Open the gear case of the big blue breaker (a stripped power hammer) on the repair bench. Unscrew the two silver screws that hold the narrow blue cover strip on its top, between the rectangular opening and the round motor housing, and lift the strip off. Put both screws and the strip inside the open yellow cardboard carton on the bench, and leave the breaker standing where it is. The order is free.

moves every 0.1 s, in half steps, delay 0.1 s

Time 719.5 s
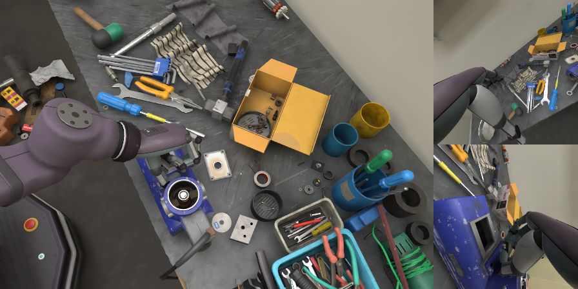C565 R495647300544582463568496573010t515524621i516561623m507535577r491532567l478532560e396563236 L428589372500600500413500451114t515524637i521391641m504391640r487390636l472389618e317557338

R502500501500574500500i500498500
R502500504500594500500t502498502l500500501
R501500503498602499500
R499502502498606499500t503500501
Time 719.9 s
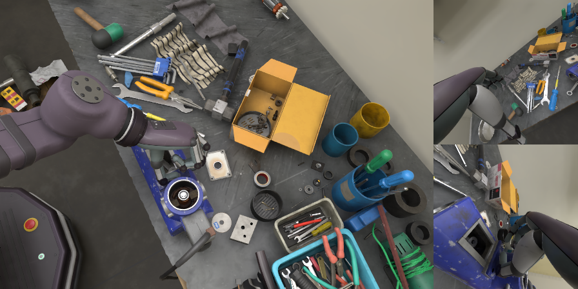C565 R495646299527582450590496543011t515521622i516560623m507535579r491532570l478532562e398567245 L428589372500600500413500451114t515524637i521391641m504391640r487390636l472389618e317557338

R498502503498606499500t503501501
R499504502498604499500
R496504502500590500500t502505500i500495500
R495504501500560500500t502505499i501495500
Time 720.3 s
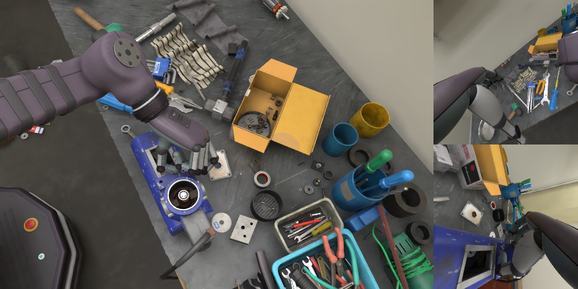C565 R494646299496582443599496487010t515522622i516559623m507535579r491532570l478532563e403580265 L428589372500600500413500451114t515524637i521391641m504391640r487390636l472389618e317557338

R495504501500532500500t502500499i501495500
Ri501495500
hold
Ri500495500
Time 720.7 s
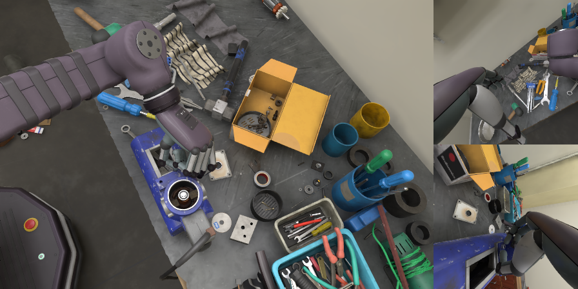C565 R493647299485582445595496468006t516524621i517554623m507535579r491532570l478532563e407590273 L428589372500600500413500451114t515524637i521391641m504391640r487390636l472389618e317557338

Ri500495500
Ri501495500
Ri501495500
Ri501494500
Rt500503500i500497498
Rt500506499i501494496m500500497r500501497l500500497
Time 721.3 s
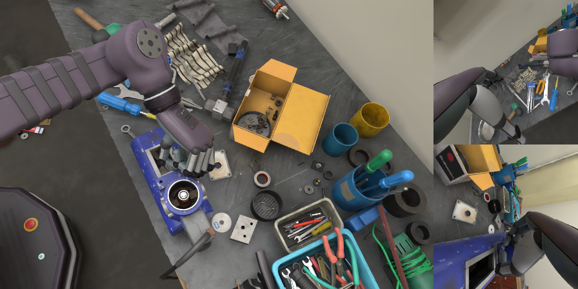C565 R493646299485582445594496468005t516523621i517550624m507535579r491532570l478532563e407590273 L428589372500600500413500451114t515524637i521391641m504391640r487390636l472389618e317557338

Rt501509498i502491494m500500496r500500496
Ri502492495m500500496r500500496l500500497
Rt501506499i502490496m500500496r500501496l500501497
Rt500506499i501490496m500500496l500501497
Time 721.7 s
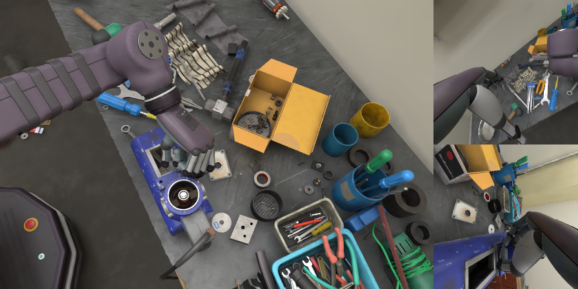C565 R493647298485582445594496467000t517530620i518549622m507535575r491532565l478532559e407590273 L428589372500600500413500451114t515524637i521391641m504391640r487390636l472389618e317557338

Rm500500496r500501497l500501497
Rt500505498i501489495m500500496r500501497l500501497
Ri502489494m500500496r500501497l500501497
Rm500501497r500501497l500501497
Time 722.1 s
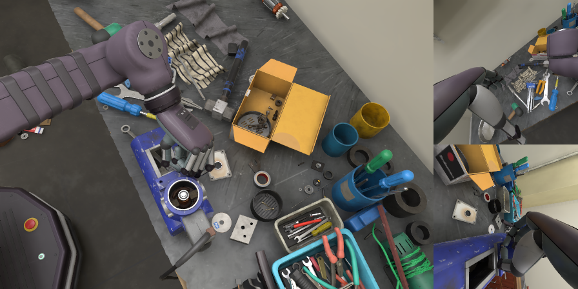C565 R493646299485582445594496468000t516531621i517549623m507535569r491534561l478534554e407590273 L428589372500600500413500451114t515524637i521391641m504391640r487390636l472389618e317557338

R496504500499498502500
R496502500499482502500m500502498r500501498l499501498
R493502500499462502500e482446459
R491502499500442500500
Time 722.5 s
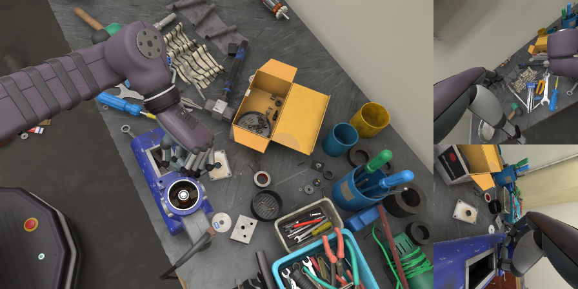C565 R493646299487582444596496471000t516531621i517549623m507537566r491535558l477535552e407590273 L428589372500600500413500451114t515524637i521391641m504391640r487390636l472389618e317557338

R491502499500434500500
R491502499500430500500
R491502499500430500500
R492504498500428500500
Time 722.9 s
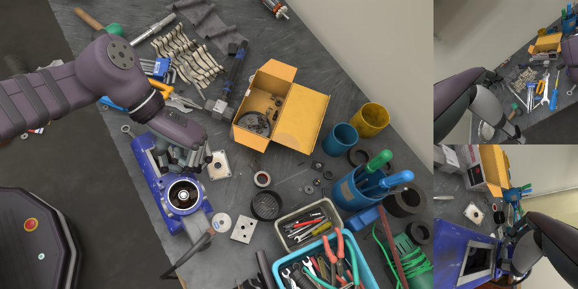C565 R494646299507582442600496506000t516531621i517549623m507537566r491536558l477535552e402577263 L428589372500600500413500451114t515524637i521391641m504391640r487390636l472389618e317557338

R492504498502428501500
R492504498501428503500
R491504495501430503500
R491504495499430502500
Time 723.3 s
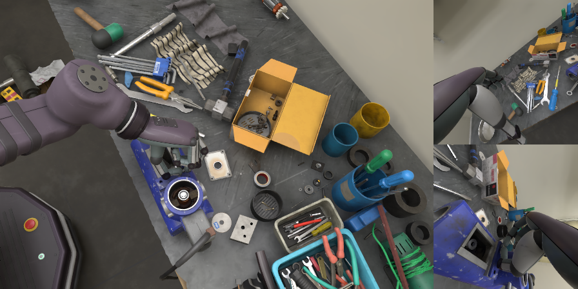C565 R495646299528582449590496543000t516531621i517549623m507537566r491536558l477535552e398568250 L428589372500600500413500451114t515524637i521391641m504391640r487390636l472389618e317557338

R491504495500430500500t500504499i502490495r500501500l500501500
R493504496500446500500t500502499i501496498l500501500
Rt500499500i500501500r500499500l500499500
Rt500497500i500502500r500499500l500499500
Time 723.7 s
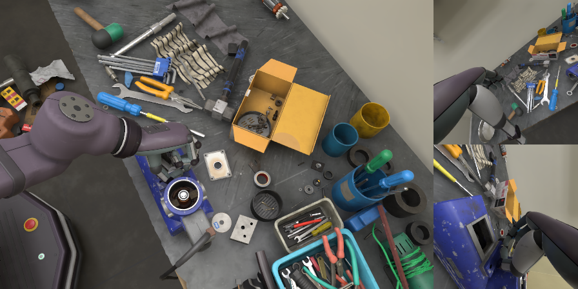C565 R495646300543581461570496571000t516531621i517550623m507537566r491536558l477536552e396564238 L428589372500600500413500451114t515524637i521391641m504391640r487390636l472389618e317557338

Rt499494502i499504500
R497502498t499492502i499509500m500499505r500498504l501499504
Rt500492502i499510500m500498509r500497507l501498505
Rt501493501i499508500m500498509r500498509l500499507
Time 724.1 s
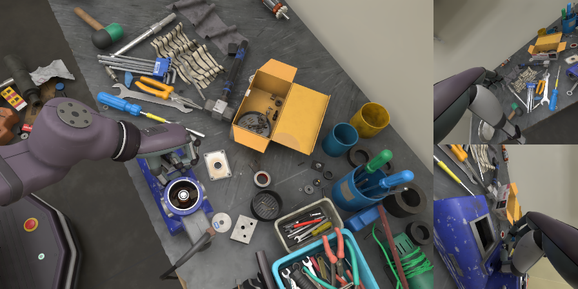C565 R495647300544582463568496573008t515525621i516559623m507536571r491533562l478533555e396563236 L428589372500600500413500451114t515524637i521391641m504391640r487390636l472389618e317557338

Ri500501500m499499507r500499507l500499506
R501502498500524500500t501495501i500498500m499500505r500500505l500499505
R503502499500556500500t502496501
R502502501500586500500
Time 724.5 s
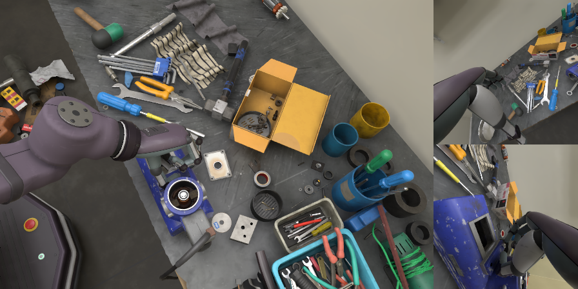C565 R495647299542582461572496569011t515522621i516560623m506535578r491532569l478532561e396563237 L428589372500600500413500451114t515524637i521391641m504391640r487390636l472389618e317557338

R499502502500600500500i500499500m500500501l500500501
R498502503498604499500t502499501
R496502502498604499500
R498502503498604499500t503500501
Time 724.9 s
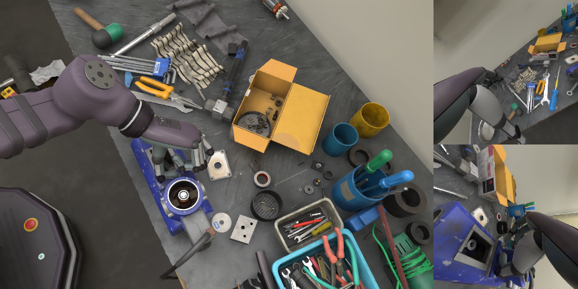C565 R494647298513582444599496517012t514520622i516560623m506535579r491532570l478532563e400573257 L428589372500600500413500451114t515524637i521391641m504391640r487390636l472389618e317557338

R498502503498602499500
R496504502500580500500t504501501
R495504501
Rt504501501
